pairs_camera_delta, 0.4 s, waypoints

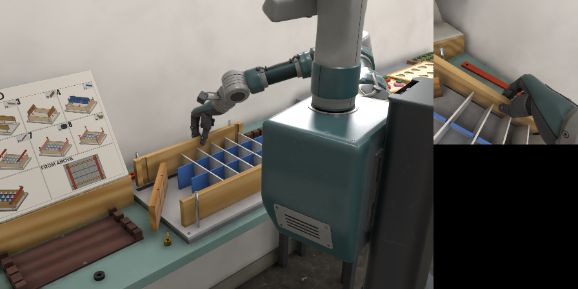R -51 -16 1354, -11 92 38, -66 -36 66, 10, tips 15 35 126, 21 61 128, 4 60 128, -10 40 66, -22 39 60. Base. Camera 660, -3 -90 -43

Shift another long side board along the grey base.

position x=+0 y=+7 z=+3 rotation rx=+0.0 ry=+0.8 rz=+0.3 grip=-10 thumb thumb_x=+1 thumb_y=+26 thumb_z=-10 index index_x=-1 index_y=-13 index_z=-4 middle middle_x=+1 middle_y=-11 middle_z=-4 ring ring_x=+0 ring_y=+0 ring_z=+1 little little_x=+0 little_y=+0 little_z=+1 | base forward=+0 left=+0 turn_left=+0.0
